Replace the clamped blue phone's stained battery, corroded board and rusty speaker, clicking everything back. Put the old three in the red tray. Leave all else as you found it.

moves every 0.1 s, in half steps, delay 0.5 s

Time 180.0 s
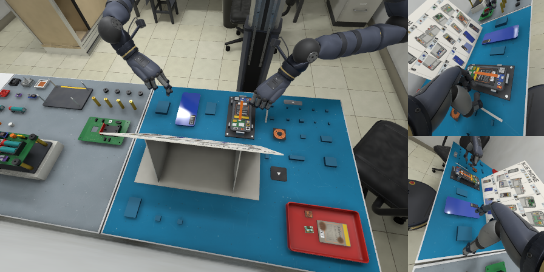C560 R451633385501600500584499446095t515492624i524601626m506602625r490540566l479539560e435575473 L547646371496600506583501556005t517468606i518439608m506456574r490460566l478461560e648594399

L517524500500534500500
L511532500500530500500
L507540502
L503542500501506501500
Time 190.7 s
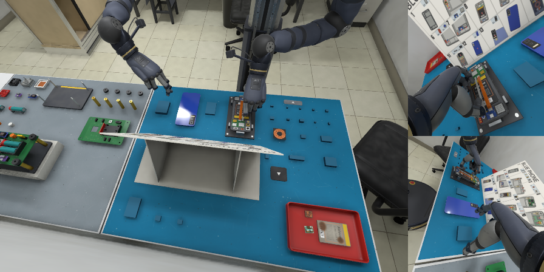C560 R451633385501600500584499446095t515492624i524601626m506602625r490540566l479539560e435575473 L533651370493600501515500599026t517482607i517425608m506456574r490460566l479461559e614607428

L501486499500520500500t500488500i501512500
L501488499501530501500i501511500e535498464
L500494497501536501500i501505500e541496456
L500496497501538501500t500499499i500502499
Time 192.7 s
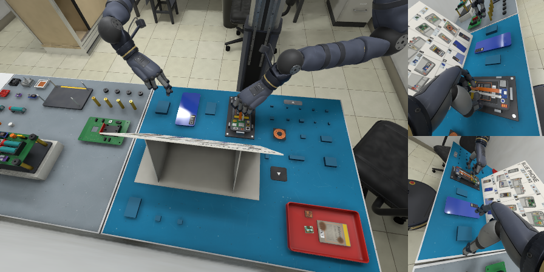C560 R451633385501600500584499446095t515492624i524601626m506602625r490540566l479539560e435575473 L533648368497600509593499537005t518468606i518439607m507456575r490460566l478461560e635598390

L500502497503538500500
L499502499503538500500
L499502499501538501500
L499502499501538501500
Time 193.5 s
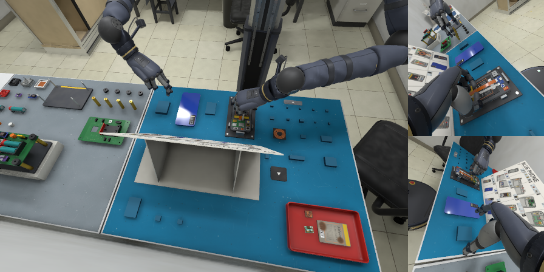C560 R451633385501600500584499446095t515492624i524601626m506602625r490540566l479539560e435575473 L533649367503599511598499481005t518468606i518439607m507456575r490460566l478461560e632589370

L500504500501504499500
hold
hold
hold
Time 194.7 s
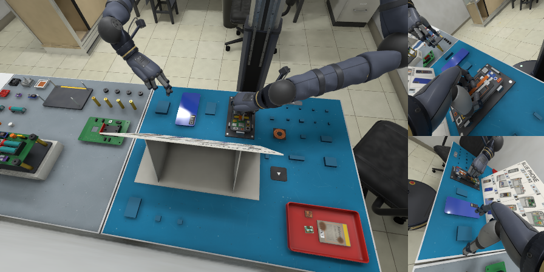C560 R451633385501600500584499446095t515492624i524601626m506602625r490540566l479539560e435575472 L533655369506599511589500454005t518468606i518439607m507456575r490460566l478461560e625588366

L501506501i499498502
hold
Lt500496501i500503502
Lt500495500i500504501
hold
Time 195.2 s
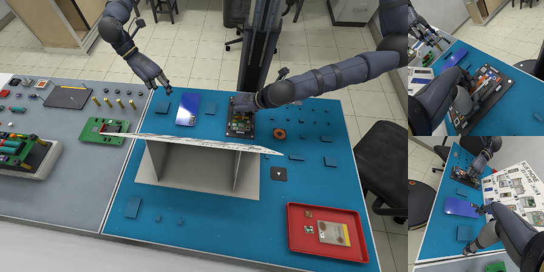C560 R451633385501600500584499446095t515492624i524601626m506602625r490540566l479539560e435575472 L533655370505599511589500454005t518468606i518439607m507456575r490460566l478461560e625589366

Li501505500
Lt500503500
Li501504501
Li500504501
Lt500501500i500499500
Lt500497499i500501499m500500498r500500498l501500499
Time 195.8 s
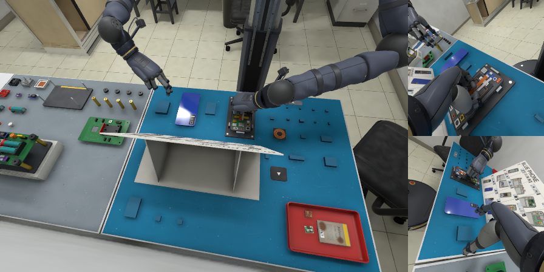C560 R451633385501600500584499446095t515492624i524601626m506602625r490540566l479539560e435575473 L532655370505599511589500454000t518464606i518442607m507456575r490460566l478461560e625589366

Lt500495499i500502499m500500497r500500497l501500497
Lt500496499m500500497r500500497
Lm500500497r500500497l501500497
L504504499m500500497r500500497l501500497
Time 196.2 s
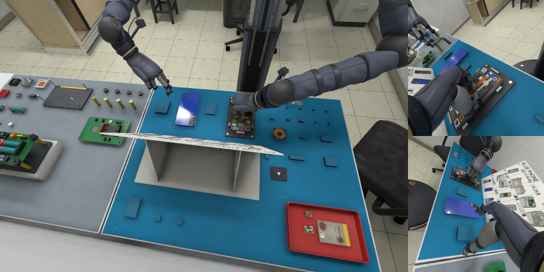C560 R451633385501600500584499446095t515492624i524601626m506602625r490540566l479539560e435575473 L532655370505599511589500454000t518465606i519446607m507456575r490460566l478461560e625589366

L504500499t501497499m500500497r500500497
L504496499i501503499m500500497r500500497l500500498
Li501504499m500500497r500500497l500499498
Lt501497499m500500497
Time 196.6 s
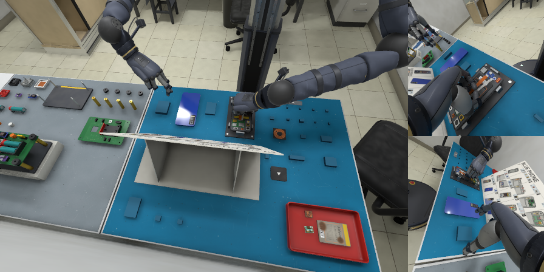C560 R452633385501600500584499446095t515492624i524601626m506602625r490540566l479539560e435575473 L532656370505599511589500454000t517463605i519447606m507456572r490460564l479461557e625589366

L500498500t500497499m500500497r500499498
Ll500499499
Lr499498499
L500494500
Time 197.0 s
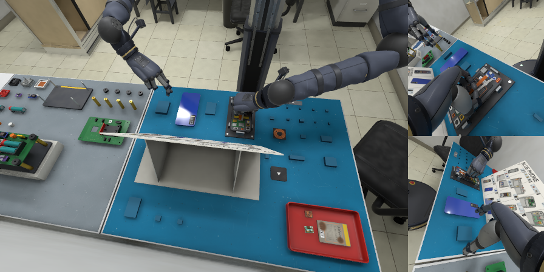C560 R451633385501600500584499446095t515492624i524601626m506602625r490540566l479539560e435575473 L533655370506599511589500454000t518463606i519446607m507456568r490460560l479461554e625589366

L500490500t500498499i500502499m500500501r500499501l500500501
L500486500m500500502r500500502l500500502
L501482501t500499499m500500503
L500480500t500499500m500500503r500501502l500501502
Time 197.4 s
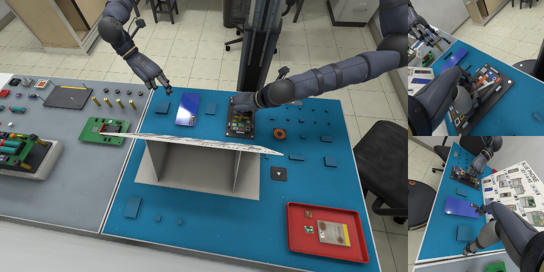C560 R451633385501600500584499446095t515492624i524601626m506602625r490540566l479539560e435575472 L533655370506599510589500454000t518462606i520448607m507456565r491459558l479460553e625588366

L501482499i500501500m500500503r500501502
Ll501501502
L500498500r500500502
Lm500500501
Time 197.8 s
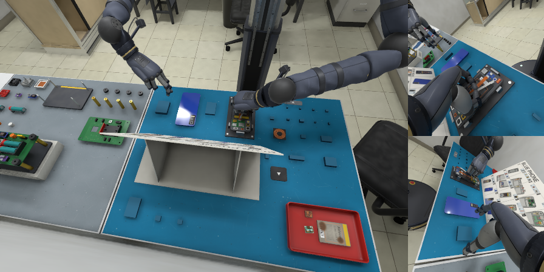C560 R451633385501600500584499446095t515492624i524601626m506602625r490540566l479539560e435575472 L533653370506599510589500454000t518462606i519448608m507456565r490458558l478459553e625588366

Ll500500501
Lm500500501
hold
L500500500500498500500r500500501
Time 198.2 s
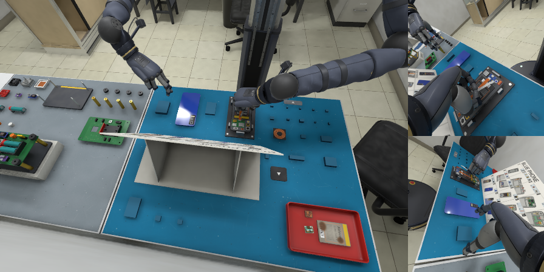C560 R451633385501600500584499446095t515492624i524601626m506602625r490540566l479539560e435575472 L533649370506599510589500454000t518462606i519448608m507456569r490459561l478460555e626587365

L500502500500486503500
L500506500501474504500m499500501
L501508501501468504500e528504520
L501508501500468506500
L501508499500468506500
L500506500500470506500
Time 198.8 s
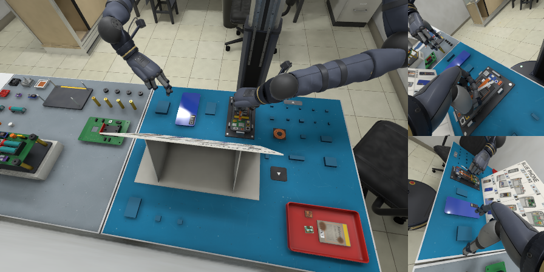C560 R451633385501600500584499446095t515492624i524601626m506602625r490540566l479539560e435575473 L533650370506599511589500454000t518462606i519448608m507456570r490459563l478461557e626587365

L500504500501482504500
L500502500501494501500
hold
L500500500
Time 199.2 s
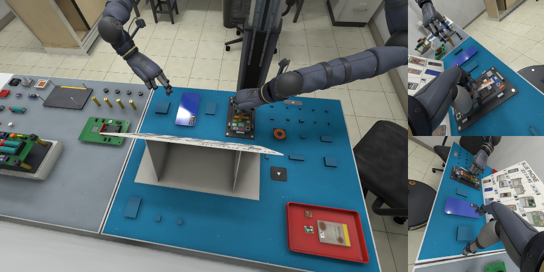C560 R451633385501600500584499446095t515492624i524601626m506602625r490540566l479539560e435575473 L533651370500599512597503475000t518462606i519448608m506456571r490459563l478461557e632588369

hold
hold
hold
L500508500
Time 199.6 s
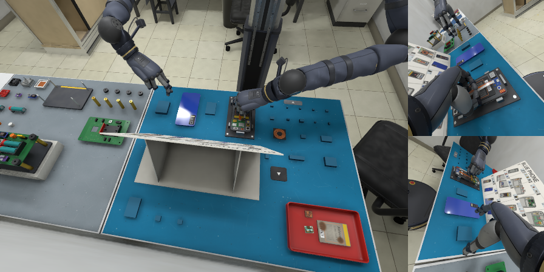C560 R452633385501600500584499446095t515492624i524601626m506602625r490540566l479539560e435575472 L533652370495599512599506489000t518462606i519448608m506456571r490459563l478461557e634590373

L500518500
L499516501
L500510500
hold
L500502500
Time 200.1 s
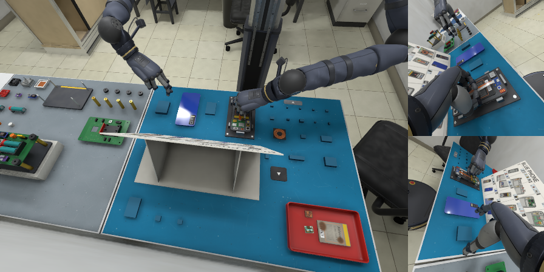C560 R451633385501600500584499446095t515492624i524601626m506602625r490540566l479539560e435575472 L533652370496599512599506489000t518462606i519448608m506456571r490459563l478461557e634590373

hold
hold
Lt500500499
Lt500500499
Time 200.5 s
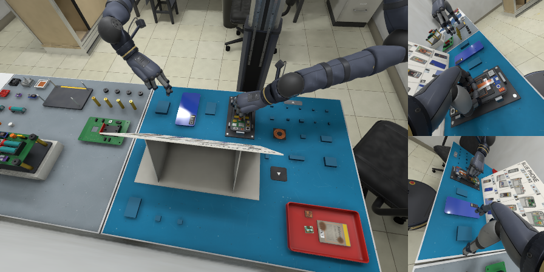C560 R451633385501600500584499446095t515492624i524601626m506602625r490540566l479539560e435575472 L532655370496599512599506489000t518462606i519448608m506456571r490459563l478461557e634591374

Lt500501500i500499500
Lt500502500i500497500
Lt500504500i500496500
Lt500505500i499495500
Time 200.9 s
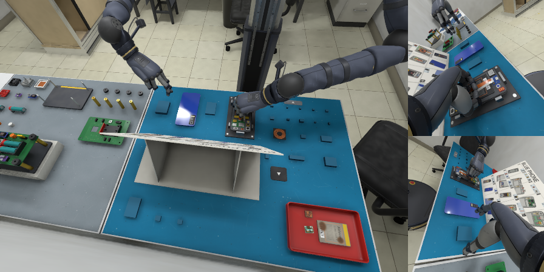C560 R451633385501600500584499446095t515492624i524601626m506602625r490540566l479539560e435575472 L532655370495599512599506489000t518462606i519448608m506456571r490459563l478461557e634591374

Lt499512500i498487500m500500501r500500501l500500501
Lt498520501i497481500m500500502r500500502l500500502
Lt496519501
Lt498516500m500500502r500500502
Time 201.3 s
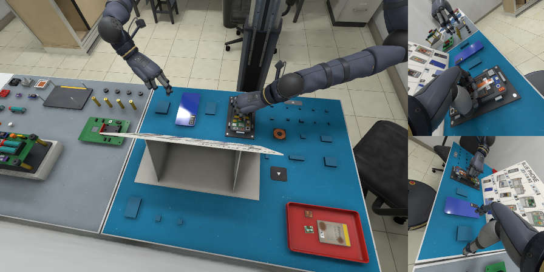C560 R451633385501600500584499446095t515492624i524601626m506602625r490540566l479539560e435575472 L532655370496599512599506489000t518463606i519447608m506456571r490459563l478461557e634591374

Lt499509499l501500501
Lt501502498
Lt501500498
L503500500t502499498
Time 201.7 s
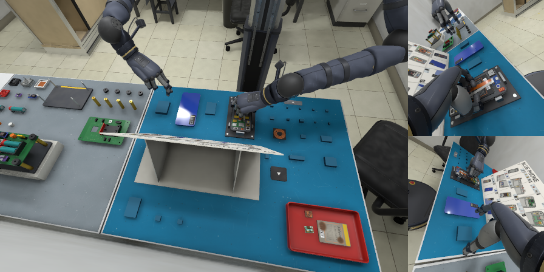C560 R451633385501600500584499446095t515492624i524601626m506602625r490540566l479539560e435575472 L532655370495599512599506489014t517474606i518434608m506456572r490459564l478461558e634591374

L501496501t501499498
L500492500t501498499
L500490500500496500500t501498499
L500492500500484500500t501498500
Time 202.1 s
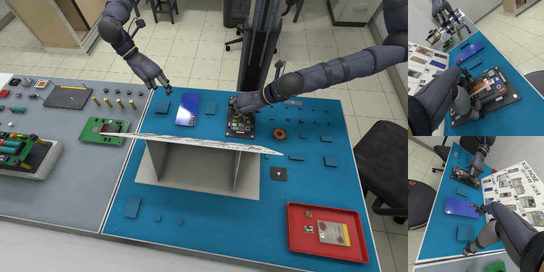C560 R451633385501600500584499446095t515492624i524601626m506602625r490540566l479539560e435575473 L532655370496599512599506489030t515486607i516425608m506456574r490459566l479461559e633591374

L501496501499470499500
L501498501499464499500t500499500
L501498501499464499500t499500500
L499498501499464499500t499500500
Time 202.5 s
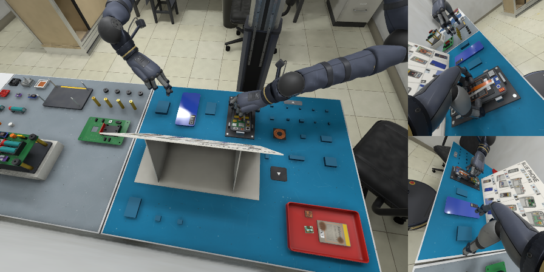C560 R451633385501600500584499446095t515492624i524601626m506602625r490540566l479539560e435575472 L532654370496599512599506489027t516483606i516425608m506456574r490459566l479461559e634590374

L499498501500464497500
L501498501500464497500
L501498501499464499500
L501498501499464499500
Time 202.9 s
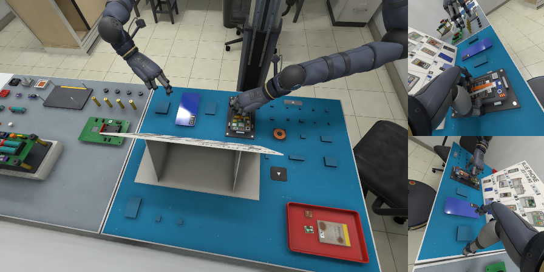C560 R452633385501600500584499446095t515492624i524601626m506602625r490540566l479539560e435575472 L533653370494599511599505512025t517481606i516425608m506456574r490459566l479461559e636593380

L501498501499464499500
L500498500499464499500
L500500500500464497500
L501500501500464497500
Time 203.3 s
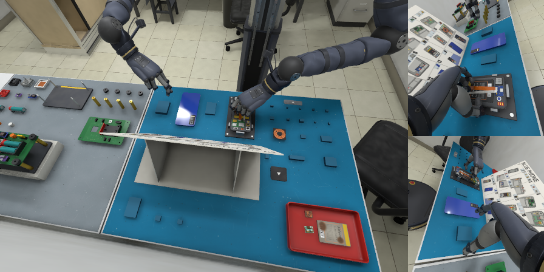C560 R451633385501600500584499446095t515492624i524601626m506602625r490540566l479539560e435575472 L533653370493599509592503538025t516481606i516425608m506456574r490459566l479461559e636598391

L501498501499464499500
L501498501499464499500
L501498501500464497500
L501498501500464497500e464508546
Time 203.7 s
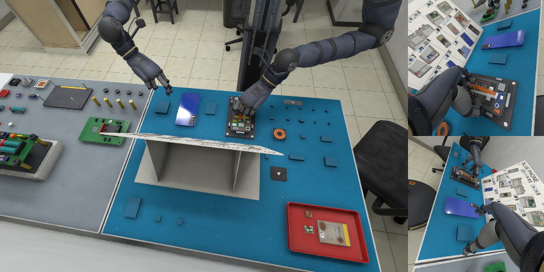C560 R451633385501600500584499446095t515492624i524601626m506602625r490540566l479539560e435575472 L533652370492599507578502562025t516481606i516425608m506456574r490459566l479461559e633602404

L500498500499464496500e468506530
L499500501500464497500e471504516
L500500503500464497500e474504508
L501498501499464499500e474504505
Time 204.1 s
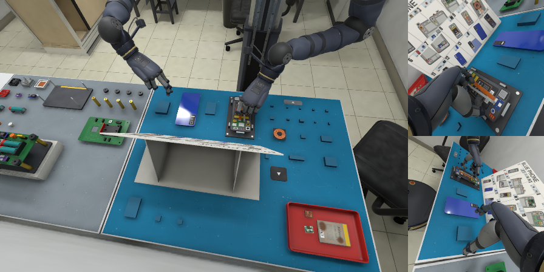C560 R451633385501600500584499446095t515492624i524601626m506602625r490540566l479539560e435575472 L533652370491600505558501581025t516481606i516425608m506456574r490459566l479461559e627605417

L500496500499466499500
L500498500500478497500
hold
L500500500500500500500
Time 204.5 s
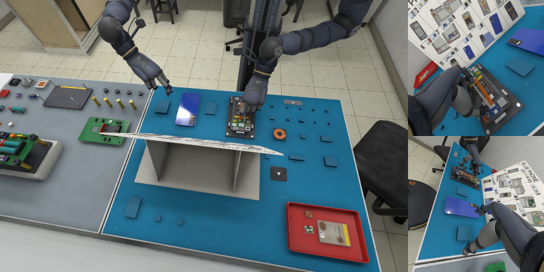C560 R451633385501600500584499446095t515492624i524601626m506602625r490540566l479539560e435575472 L533652370492600503534500594025t516481606i516425608m506456574r490459566l479461559e621607424

hold
hold
hold
L500500500
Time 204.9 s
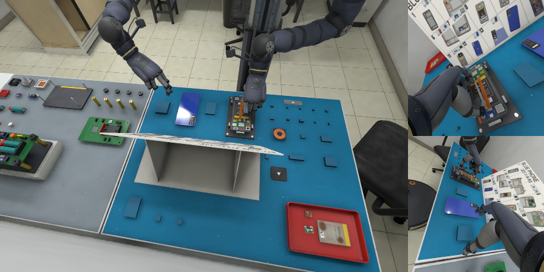C560 R451633385501600500584499446095t515492624i524601626m506602625r490540566l479539560e435575472 L534651370493600501514500599025t516481606i516425608m506456574r490459566l479461559e615607427

hold
L501502499
L503510500500494500500
L501518501500488500500
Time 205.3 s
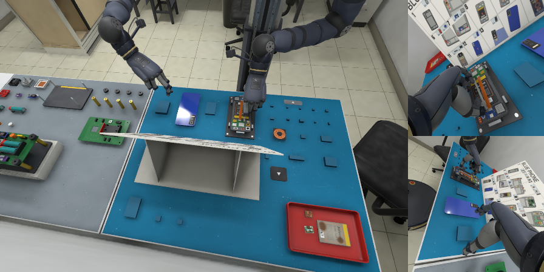C560 R452633385501600500584499446095t515492624i524601626m506602625r490540566l479539560e435575472 L533651370493600501514500599025t516481606i516425608m506456574r490459566l479461559e615607428

L500518500500490500500
L500514500
L501510499501506499500
L501506499500514500500
L501510499
